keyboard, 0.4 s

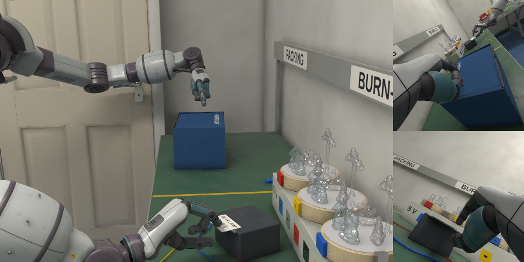R 19 458 882, 79 48 38, 43 -88 21, 11, tips 22 36 153, 24 81 155, 9 54 93. L 17 359 1795, 10 95 -30, -28 31 91, 0, tips 44 -96 117, 40 -137 149, 7 -50 81. Base. Camera 538, -1 25 97, 100 2 0

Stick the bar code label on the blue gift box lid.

R> d18 f2 w8 i1 l2
